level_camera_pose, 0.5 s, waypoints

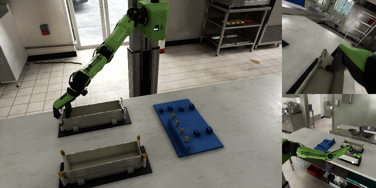R -373 660 674, -2 98 -20, -92 -10 -38, 0, tips 14 39 124, 19 53 125, 4 52 125, -13 50 121. Base. Camera 712, 0 60 80, 100 0 0
R407665419498598480408490462000t500500500i500500500m500500500r500500500 B500500500

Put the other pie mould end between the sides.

R407666419500598481408492462000t501515494i500488495m500498499r501498500
